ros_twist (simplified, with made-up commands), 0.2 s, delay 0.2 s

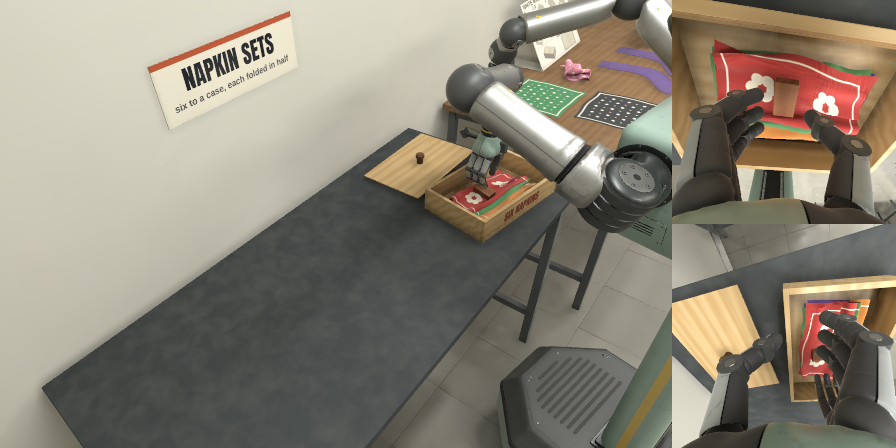R 606 -128 166, 0 0 -100, -100 -1 0, 41, tips 0 -11 145, 23 47 146, 0 47 147, -23 47 146. L 511 12 90, 1 -1 -100, 4 -100 1, 46, tips 0 33 145, 23 -31 147, 0 -31 147, -23 -31 147. Base. Camera -194 1038 934, 64 -43 -64, -61 -79 -9

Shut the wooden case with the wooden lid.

right_twist: {linear: {x: 0.000, y: 0.000, z: 0.000}, angular: {x: 0.00, y: 0.00, z: 0.00}}
right_gripper: {position: 0.041}
right_thumb: {thumb_x: 0.000, thumb_y: 0.000, thumb_z: 0.000}
right_index: {index_x: 0.000, index_y: 0.000, index_z: 0.000}
right_middle: {middle_x: 0.000, middle_y: 0.000, middle_z: 0.000}
right_ring: {ring_x: 0.000, ring_y: 0.000, ring_z: 0.000}
left_twist: {linear: {x: -0.022, y: 0.131, z: 0.085}, angular: {x: 0.00, y: 0.04, z: 0.64}}
left_gripper: {position: 0.047}
left_thumb: {thumb_x: 0.000, thumb_y: 0.000, thumb_z: 0.000}
left_index: {index_x: 0.000, index_y: 0.000, index_z: 0.000}
left_middle: {middle_x: 0.000, middle_y: 0.000, middle_z: 0.000}
left_ring: {ring_x: 0.000, ring_y: 0.000, ring_z: 0.000}
cmd_vel: {linear: {x: 0.000, y: 0.000}, angular: {z: 0.00}}
